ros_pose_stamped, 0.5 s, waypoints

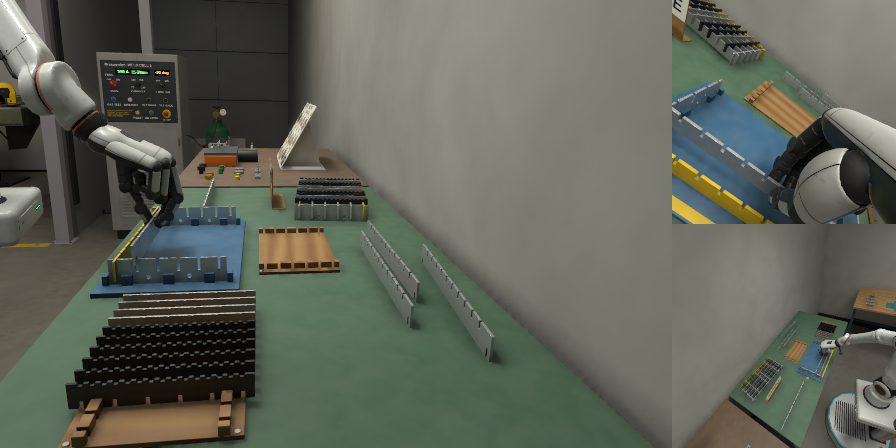R 465 -268 83, 8 2 -100, 99 -14 8, 0, tips 21 56 176, 34 77 178, 9 76 177, -14 61 79, -31 59 73. Base. Camera 476 -1306 344, 33 91 -26, 94 -34 2
pose: {position: {x: 0.4652, y: -0.2679, z: 0.0829}, orientation: {x: 0.754, y: 0.655, z: 0.035, w: 0.020}}
gripper: {position: 0.0000}
thumb: {thumb_x: 0.0215, thumb_y: 0.0563, thumb_z: 0.1760}
index: {index_x: 0.0336, index_y: 0.0773, index_z: 0.1778}
middle: {middle_x: 0.0089, middle_y: 0.0760, middle_z: 0.1772}
ring: {ring_x: -0.0142, ring_y: 0.0609, ring_z: 0.0793}
little: {little_x: -0.0311, little_y: 0.0591, little_z: 0.0725}
base: {forward: 0.0000, left: 0.0000, turn_left: 0.000}

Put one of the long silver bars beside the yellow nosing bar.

pose: {position: {x: 0.4671, y: -0.2686, z: 0.0809}, orientation: {x: 0.754, y: 0.655, z: 0.035, w: 0.020}}
thumb: {thumb_x: 0.0215, thumb_y: 0.0713, thumb_z: 0.1709}
index: {index_x: 0.0319, index_y: 0.0700, index_z: 0.1751}
middle: {middle_x: 0.0085, middle_y: 0.0685, middle_z: 0.1735}
ring: {ring_x: -0.0146, ring_y: 0.0606, ring_z: 0.0795}
little: {little_x: -0.0303, little_y: 0.0586, little_z: 0.0732}
base: {forward: 0.0003, left: 0.0008, turn_left: 0.000}
